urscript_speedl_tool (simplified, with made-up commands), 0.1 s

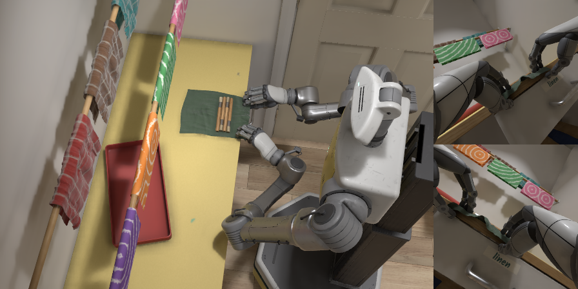R 126 1688 1080, -85 52 -3, -52 -85 -2, 25, tips 15 32 134, 25 73 136, 7 73 136, -11 71 132. L 106 1686 947, -63 57 52, 44 82 -36, 24, tips 16 -32 135, 25 -72 137, 6 -72 137, -11 -70 132. Base. Camera 2441, 0 88 47, 100 0 0

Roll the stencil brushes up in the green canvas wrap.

right: speedl(in_tool([-0.001, 0.014, -0.001, 0.00, 0.00, 0.00]), a=5)
right: rq_move(204)
right: set_thumb([0.002, -0.055, 0.010])
right: set_index([0.000, 0.005, 0.011])
right: set_middle([0.000, 0.015, 0.001])
right: set_ring([0.000, 0.000, 0.000])
left: speedl(in_tool([0.003, -0.016, -0.002, 0.00, 0.00, 0.00]), a=5)
left: rq_move(230)
left: set_thumb([0.014, -0.118, -0.016])
left: set_index([0.002, 0.079, -0.009])
left: set_middle([0.000, 0.050, -0.004])
left: set_ring([0.000, 0.029, 0.001])
set_base([0.000, 0.000, 0.00])
